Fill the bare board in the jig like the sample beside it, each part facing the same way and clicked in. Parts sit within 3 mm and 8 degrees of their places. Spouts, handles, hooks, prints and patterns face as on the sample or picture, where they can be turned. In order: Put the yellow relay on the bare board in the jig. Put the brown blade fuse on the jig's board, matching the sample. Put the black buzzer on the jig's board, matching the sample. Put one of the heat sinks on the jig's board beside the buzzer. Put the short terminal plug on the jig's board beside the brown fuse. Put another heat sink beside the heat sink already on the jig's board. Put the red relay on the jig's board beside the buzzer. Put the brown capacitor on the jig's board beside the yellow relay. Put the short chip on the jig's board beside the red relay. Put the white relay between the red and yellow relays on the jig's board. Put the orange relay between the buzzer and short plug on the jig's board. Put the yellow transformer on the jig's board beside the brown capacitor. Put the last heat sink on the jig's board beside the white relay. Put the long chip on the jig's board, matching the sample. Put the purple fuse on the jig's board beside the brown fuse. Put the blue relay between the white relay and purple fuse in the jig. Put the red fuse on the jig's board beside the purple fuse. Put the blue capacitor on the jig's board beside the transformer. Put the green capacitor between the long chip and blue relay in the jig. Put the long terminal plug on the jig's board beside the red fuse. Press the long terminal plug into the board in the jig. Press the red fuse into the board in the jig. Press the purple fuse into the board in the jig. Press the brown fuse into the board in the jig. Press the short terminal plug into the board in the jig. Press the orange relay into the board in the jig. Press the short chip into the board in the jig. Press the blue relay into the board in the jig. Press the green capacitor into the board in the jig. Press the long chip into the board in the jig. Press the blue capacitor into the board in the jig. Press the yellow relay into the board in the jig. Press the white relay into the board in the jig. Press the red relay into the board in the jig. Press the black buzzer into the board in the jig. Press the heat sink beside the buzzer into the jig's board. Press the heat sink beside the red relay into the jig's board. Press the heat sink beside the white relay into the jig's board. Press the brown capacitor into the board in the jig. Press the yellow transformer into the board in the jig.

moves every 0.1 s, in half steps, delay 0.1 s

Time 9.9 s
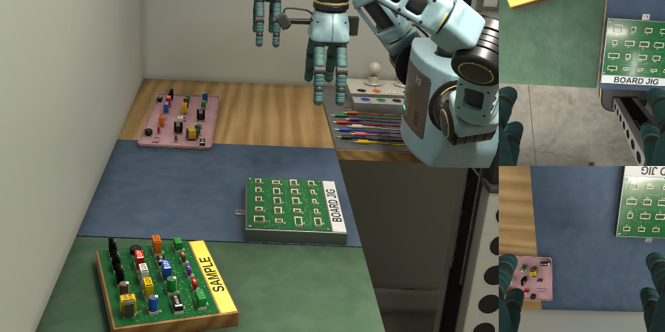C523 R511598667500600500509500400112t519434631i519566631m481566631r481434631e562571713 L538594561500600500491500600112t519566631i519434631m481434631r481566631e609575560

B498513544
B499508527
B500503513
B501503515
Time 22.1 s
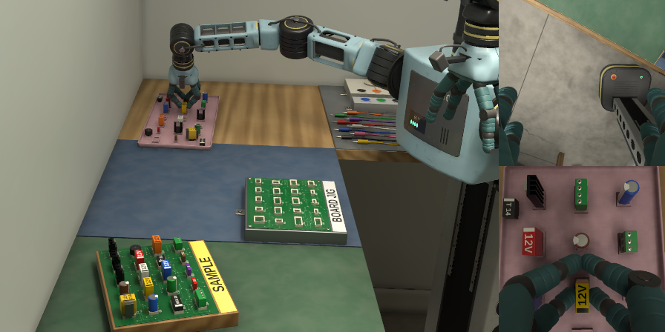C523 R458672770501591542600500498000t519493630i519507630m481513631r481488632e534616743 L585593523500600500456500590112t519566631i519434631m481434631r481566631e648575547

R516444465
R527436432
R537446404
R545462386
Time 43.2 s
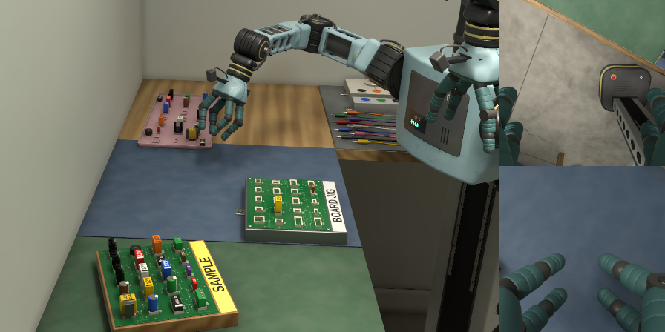C523 R478657678461586468439501579029t519477631i519522631m481522631r481478631e546617756 L585594523500600500456500590112t519566631i519434631m481434631r481566631e648575547

R402500594501546501500e491486489
R402500594501546501500e484484485
R402498594501546501500e478484480
R403504593501546501500e471486473
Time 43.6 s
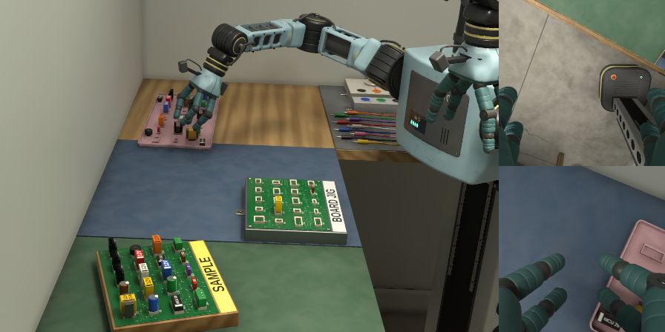C523 R463658692455587478459501591029t519477631i519522631m481522631r481478631e545616755 L585594523500600500456500590112t519566631i519434631m481434631r481566631e647575547

R403512593501546501500e468486467
R407524591501546501500e465486462
R413532586501542501500e461488456
R428534572500536503500
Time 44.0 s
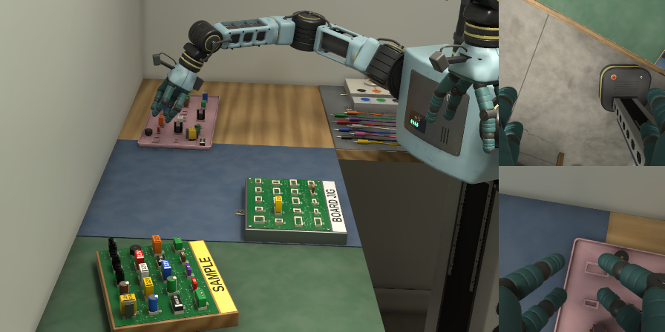C523 R444661710452587492488502599029t519477631i519522631m481522631r481478631e538613748 L585594523500600500456500590112t519566631i519434631m481434631r481566631e648575547

R447528554502526504500
R469520534503518503500
hold
R496502504
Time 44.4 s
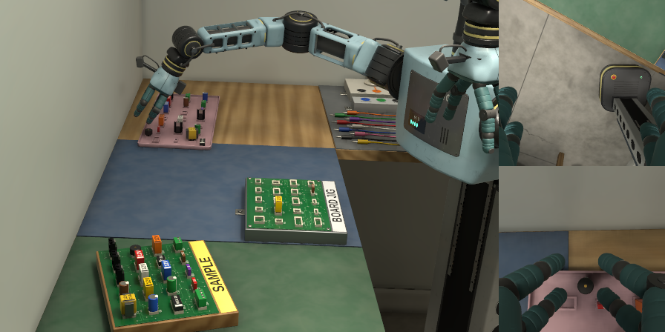C523 R435665719451587500502501600029t519477631i519522631m481522631r481478631e535613744 L585593523500600500456500590112t519566631i519434631m481434631r481566631e648575547

hold
hold
hold
R500512500
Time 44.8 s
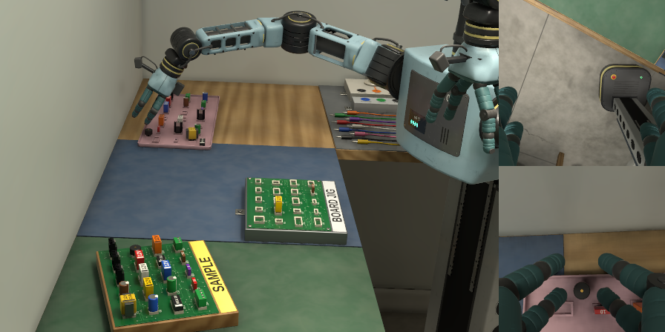C523 R434666720450587501503501600029t519477631i519522631m481522631r481478631e535613743 L585594523500600500456500590112t519566631i519434631m481434631r481566631e648575547

R500524500
R500536500
R500540500
R501534499
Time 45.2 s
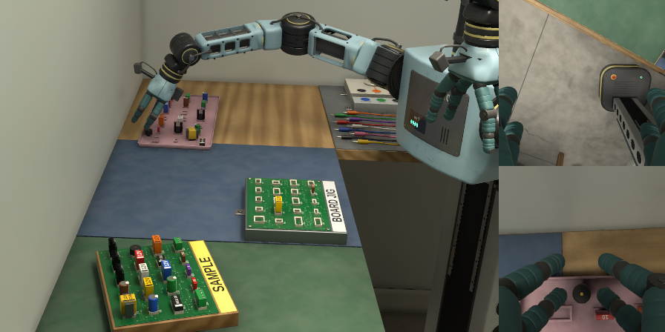C523 R434671719450587501503501600029t519477631i519522631m481522631r481478631e534614743 L585594523500600500456500590112t519566631i519434631m481434631r481566631e648575547

R503524500
hold
hold
hold
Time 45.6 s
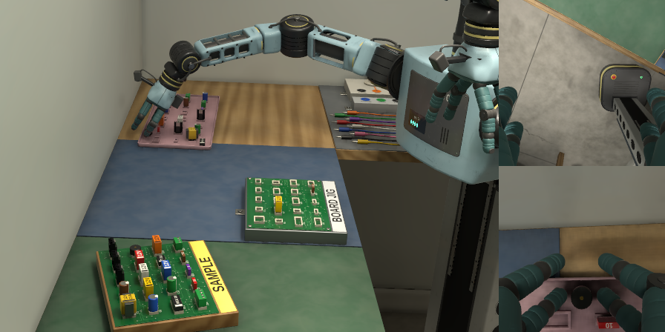C523 R434674719450587501503501600029t519477631i519522631m481522631r481478631e534615743 L585594523500600500456500590112t519566631i519434631m481434631r481566631e648575547

hold
Rt500506500i500495500m500495500r500505500
hold
Rt500506500i500495500r500505500
Rt500506500i500495500m500495500r500505500
Rt500506500i500495500r500505500
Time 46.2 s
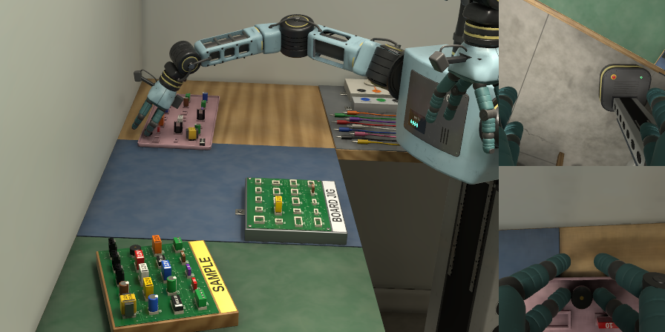C523 R434674719450587501503501600018t519484631i519518631m481518631r481482631e534615743 L585594523500600500456500590112t519566631i519434631m481434631r481566631e648575547

Rt500506500i500495500m500501500r500501500
Rt500506500i500495500m500501500
Rt500506500i500495500r500500499
Rt500505500i500495500
